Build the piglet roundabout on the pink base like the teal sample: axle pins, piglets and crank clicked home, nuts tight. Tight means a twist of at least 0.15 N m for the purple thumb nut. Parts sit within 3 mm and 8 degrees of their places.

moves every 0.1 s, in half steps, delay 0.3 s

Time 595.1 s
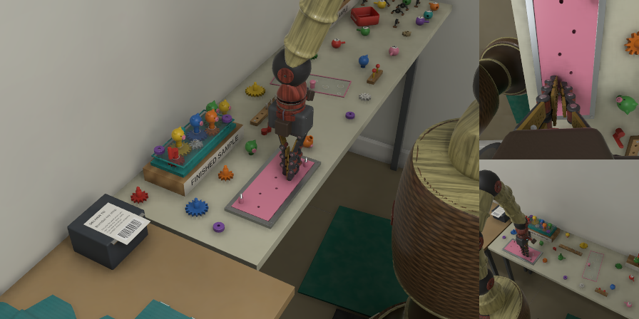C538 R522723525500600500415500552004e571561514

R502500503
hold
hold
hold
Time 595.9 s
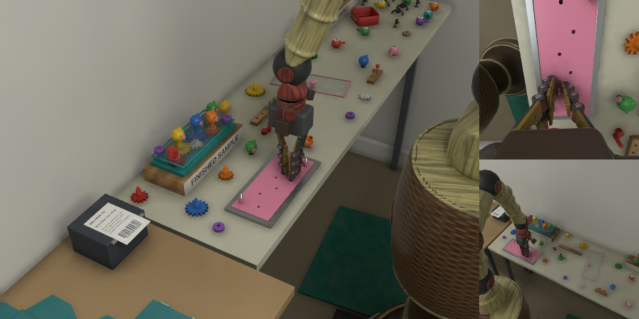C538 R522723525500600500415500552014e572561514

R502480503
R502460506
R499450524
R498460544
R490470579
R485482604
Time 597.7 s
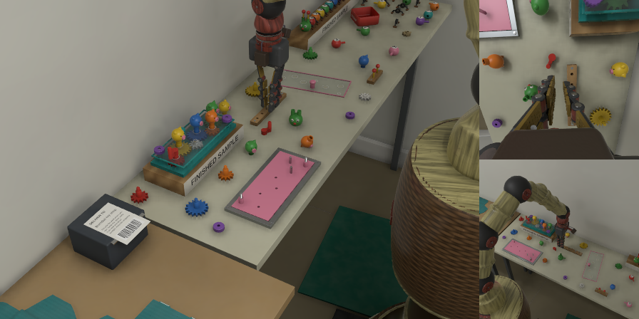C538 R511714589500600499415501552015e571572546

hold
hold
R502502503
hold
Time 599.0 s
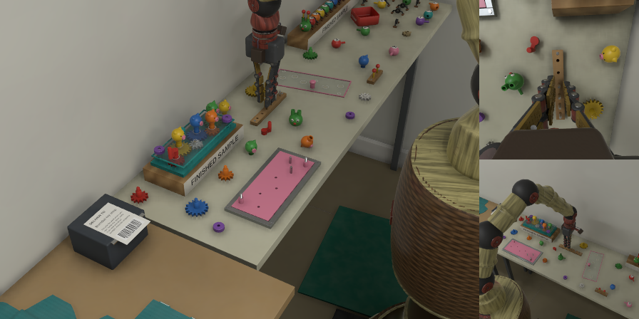C538 R510717595500600500415500552015e569574549

hold
R503508501
hold
R506504501500500500485
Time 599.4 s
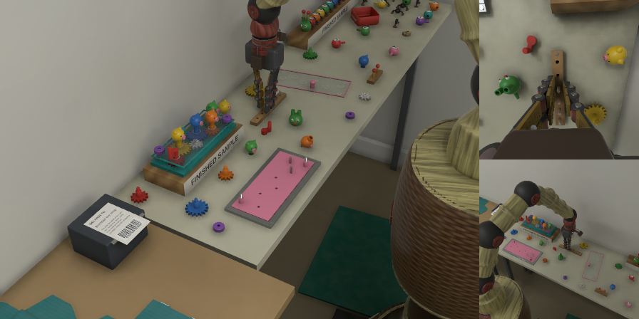C538 R509722595500600500415500552015e567577550

hold
hold
hold
hold
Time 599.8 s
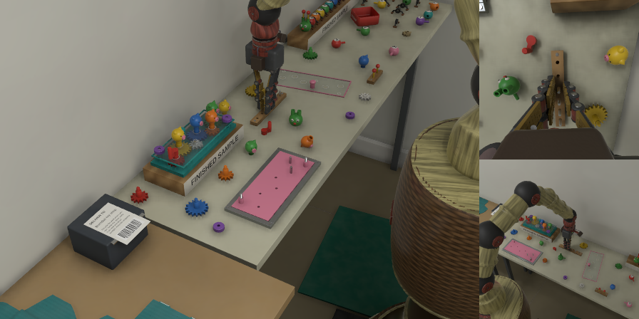C538 R510722595500600500415500552015e568577550

hold
hold
R501502502
hold
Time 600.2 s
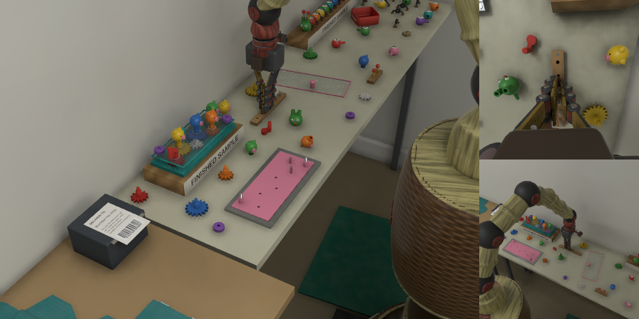C538 R510722595500600500415500552005e568577550

hold
hold
hold
R503500501
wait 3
R503490501
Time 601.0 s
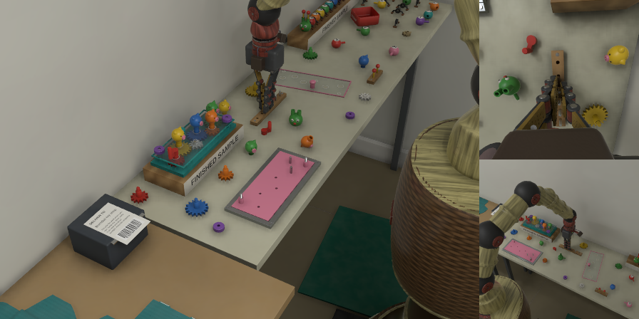C538 R510722595500600501415500552004e568577550

R502478499
R502466484
R503464465
R505468435
R506474412
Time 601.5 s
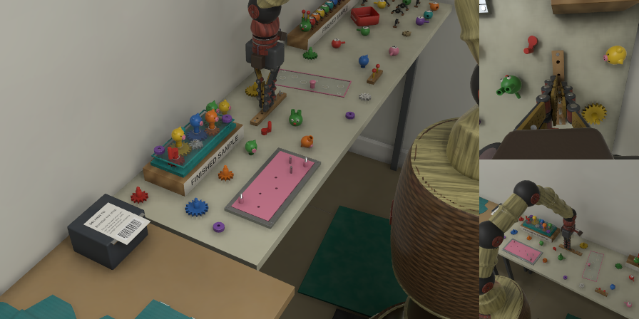C538 R510719595500600500415500552004e569574548

R507482399
R506488397
R505494396
R507498395
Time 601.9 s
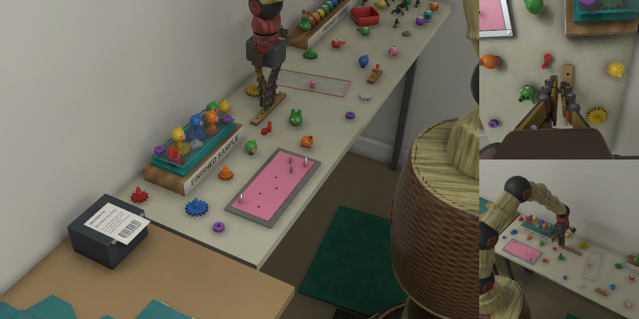C538 R510712580500600501415499552004e572566537

R507500395
R507504395
R507506395
R507510395
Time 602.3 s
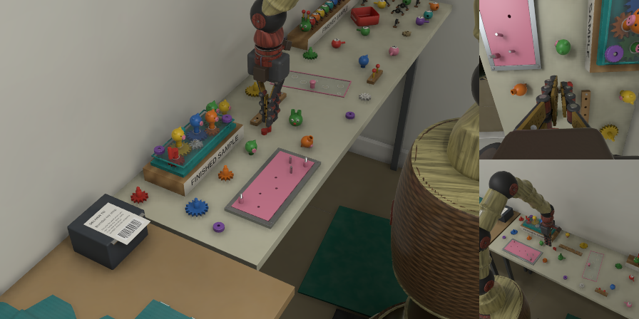C538 R511710558500600501415499552004e574560525

R506518397
R506524405
R503530428
R503530455
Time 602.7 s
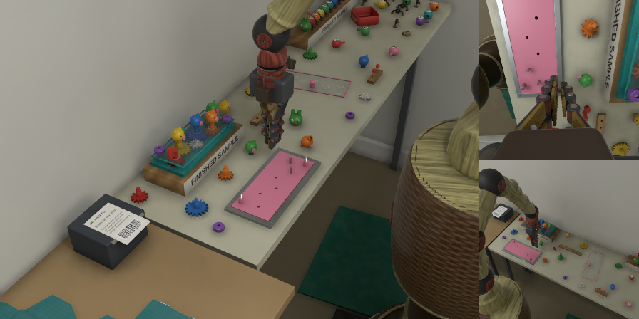C538 R512712535500600501415499552004e574558515

R504526481498500501500
R502516496
hold
R502504503
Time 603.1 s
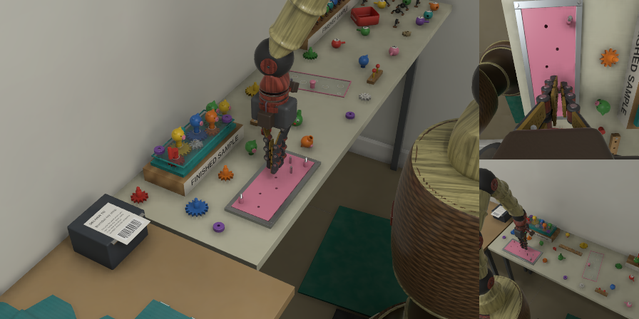C538 R512717522500600501415500552004e571560510

hold
hold
hold
R501504502
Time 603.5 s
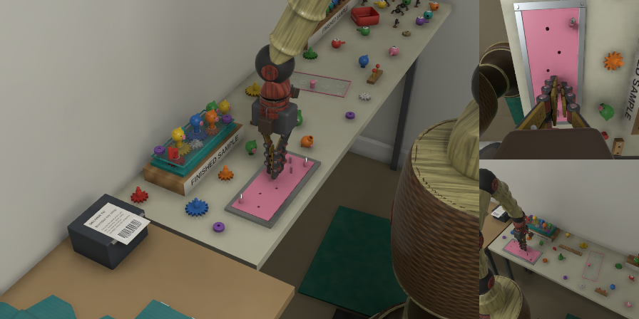C538 R512719521500600501415499553004e571560510

R503506501499500498500
R503508501
R504508502
R504510502
R504510502
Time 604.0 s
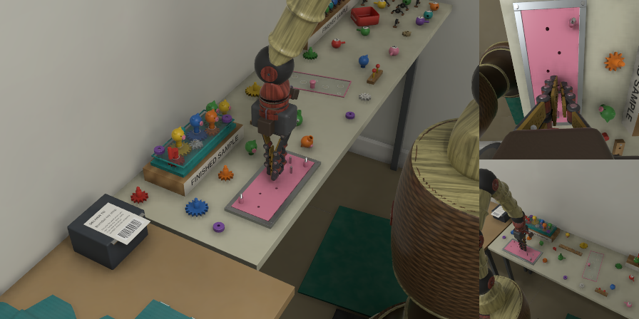C538 R512720521501600501415500553004e570561511

hold
hold
hold
R502508503
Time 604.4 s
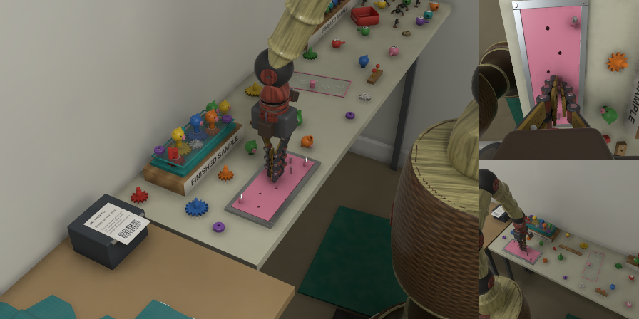C538 R512721521501600501415500553004e569562511

R502514503
R502516503
R502516503
R502514503
hold
